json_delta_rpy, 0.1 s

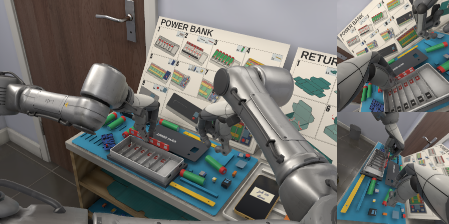R 651 -154 83, 0 0 -100, 21 98 0, 5, tips 17 36 122, 19 66 124, 7 47 80, -11 44 72. L 614 22 61, 6 0 -100, -99 -9 -6, 0, tips 17 -43 134, 18 -59 135, 7 -49 68, -11 -47 60. Base. Camera 65 -489 604, 66 53 -53, 63 -78 0

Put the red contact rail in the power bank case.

{"left": {"position": {"x": -0.3, "y": -0.3, "z": -0.4}}}
